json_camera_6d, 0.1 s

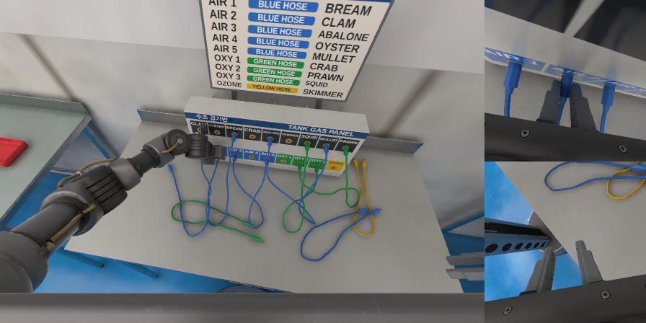R 490 243 509, -53 41 74, 60 -44 67, 30. L -98 -23 901, 22 11 97, 97 3 -23, 14. Base. Head 0 54. Camera 789, 0 -58 -81
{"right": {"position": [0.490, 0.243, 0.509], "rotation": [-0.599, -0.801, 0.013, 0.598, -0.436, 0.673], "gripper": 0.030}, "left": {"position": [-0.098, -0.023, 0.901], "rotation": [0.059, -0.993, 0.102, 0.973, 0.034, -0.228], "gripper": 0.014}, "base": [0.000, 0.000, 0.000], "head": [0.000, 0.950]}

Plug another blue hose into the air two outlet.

{"right": {"position": [0.490, 0.244, 0.508], "rotation": [-0.599, -0.801, 0.013, 0.598, -0.436, 0.673], "gripper": 0.030}, "left": {"position": [-0.098, -0.022, 0.901], "rotation": [0.058, -0.993, 0.103, 0.973, 0.033, -0.227], "gripper": 0.030}, "base": [0.000, 0.000, 0.000], "head": [-0.002, 0.952]}
